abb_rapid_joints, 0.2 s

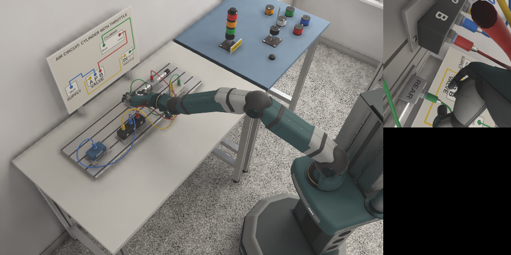R joints 42 57 66 -25 -74, 673 -591 952, 18 -95 -27, 98 15 13, 24, tips 15 21 108, 16 74 109, 6 44 71. Torso joints 528. Base. Camera 748 518 2095, -18 -59 -79, -96 29 0
MoveAbsJ [42.1,56.5,66.0,-25.0,-74.4], vmax, fine, tool0;
g_MoveTo 23.5;
Set_thumb [15.5,20.5,108.2];
Set_index [16.2,74.3,109.0];
Set_middle [6.2,43.8,71.5];
Set_torso [528.0];
Set_base [0.0,0.0,0.0];

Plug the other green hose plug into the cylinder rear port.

MoveAbsJ [41.8,51.0,70.2,-23.1,-73.9], vmax, fine, tool0;
g_MoveTo 35.6;
Set_thumb [14.2,11.9,111.6];
Set_index [15.2,81.5,112.9];
Set_middle [5.8,43.5,73.3];
